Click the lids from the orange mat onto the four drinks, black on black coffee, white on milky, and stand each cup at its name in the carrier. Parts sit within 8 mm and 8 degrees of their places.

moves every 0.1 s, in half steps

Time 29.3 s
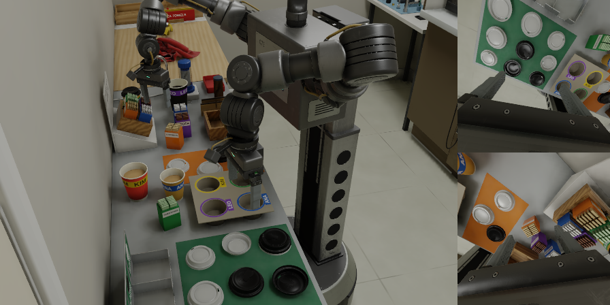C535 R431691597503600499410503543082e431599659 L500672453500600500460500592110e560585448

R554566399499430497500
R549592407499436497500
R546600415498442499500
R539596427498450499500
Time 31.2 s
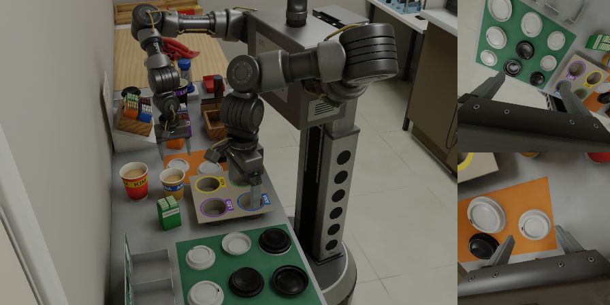C535 R445727571505600501402505481082e426624619 L500672453500600500460500592110e560585448

R499528502
R501544503
R501550503
R501542503
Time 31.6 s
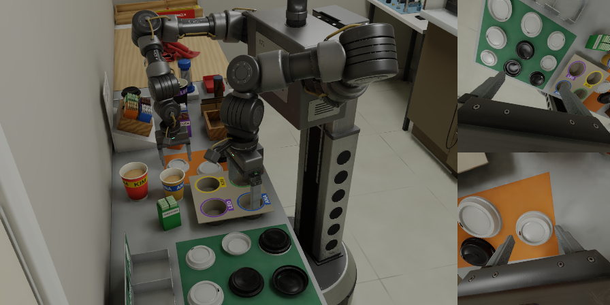C535 R445735571505600501402505481082e425630618 L500672453500600500460500592110e560585448

R498528499
R486512497
R474502494
R476498495501500492500
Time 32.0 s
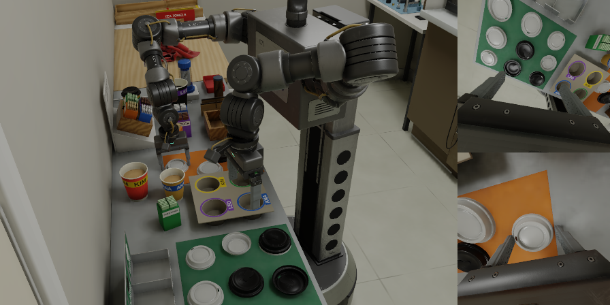C535 R442738571505600501402506481082e425633618 L500672453500600500460500592110e560585448

R489500500504500484500
R497502501503500486500
R500506500
hold
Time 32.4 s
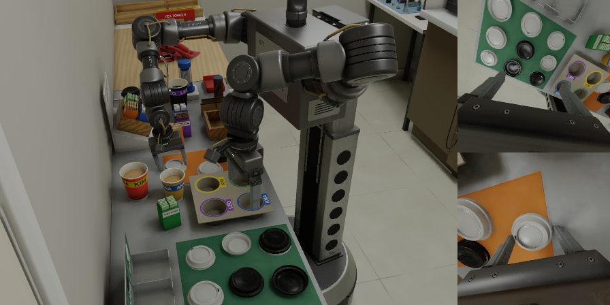C535 R441738571513599502403513481082e425633619 L500672453500600500460500592110e560585448

hold
R500506500501500498497
hold
hold
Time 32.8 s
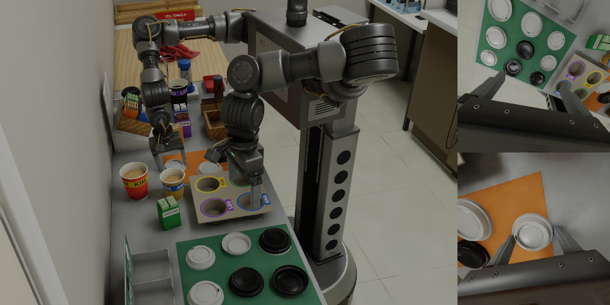C535 R441738571513599502403513481079e425633619 L500672453500600500460500592110e560585448

R502506501500500500497
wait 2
R502504501
R502500501
R502494501
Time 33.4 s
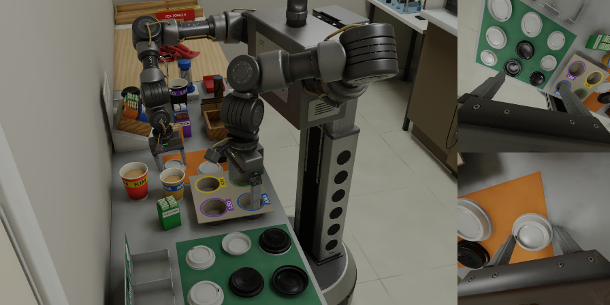C535 R441738571513599502403513481078e425633619 L500672453500600500460500592110e560585448

R502488501
R500478500
R500470500
R500466500
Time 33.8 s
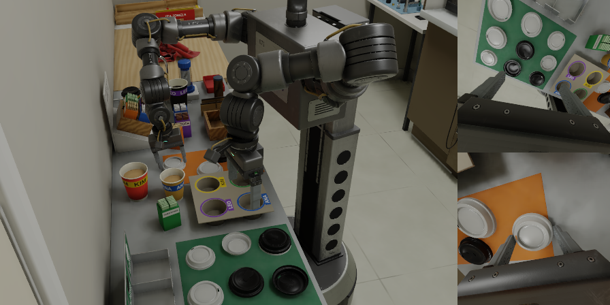C535 R441734571513599503403513481078e425631619 L500672453500600500460500592110e560585448

R500470500
R500478500
hold
hold
